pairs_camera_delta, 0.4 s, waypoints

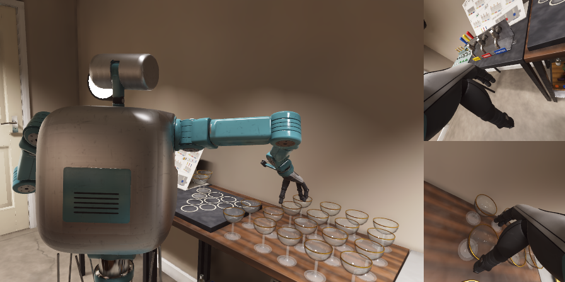R 335 244 1223, -4 99 17, 91 -3 42, 96, tips 15 -10 123, 21 103 125, 4 103 126. L -445 237 1291, -4 99 16, 3 16 -99, 88, tips 15 5 124, 21 -98 125, 4 -98 125. Base. Camera 555, 4 -99 -16

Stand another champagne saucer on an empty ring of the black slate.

R: position x=-2 y=+13 z=+4 rotation rx=-0.4 ry=-0.1 rz=+0.2 grip=-8 thumb thumb_x=+0 thumb_y=+5 thumb_z=+1 index index_x=+0 index_y=-4 index_z=+0 middle middle_x=+0 middle_y=-3 middle_z=-1 | L: thumb thumb_x=+0 thumb_y=+0 thumb_z=+0 index index_x=+0 index_y=+0 index_z=+0 middle middle_x=+0 middle_y=+0 middle_z=+0 | base forward=+0 left=+0 turn_left=+0.0
